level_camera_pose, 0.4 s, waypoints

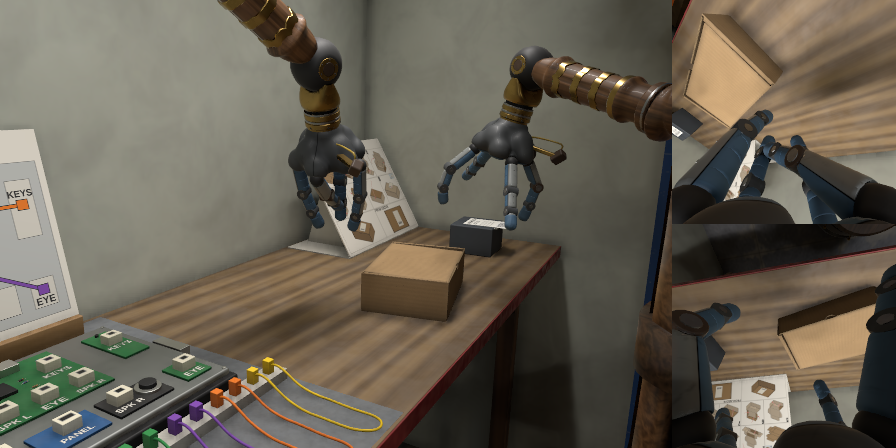R 308 221 1176, -22 96 15, -97 -21 -11, 157, tips 0 -91 179, 146 0 158, 0 85 179, -146 0 157. L -1 221 1033, 11 94 32, -31 34 -89, 0, tips 0 -27 161, 32 -5 189, -1 -35 190, -32 -3 189. Base. Camera 401, 0 22 98, 100 -1 0
R577555544478596515403479489157t500500500i500500500m500500500r500500500 L500555508511594532469534411000t500500500i500500500m500500500r500500500 B500500500

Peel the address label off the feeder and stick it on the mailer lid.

R577555544477596516403479490125t500513500m500480500 Lt500499499m500503499
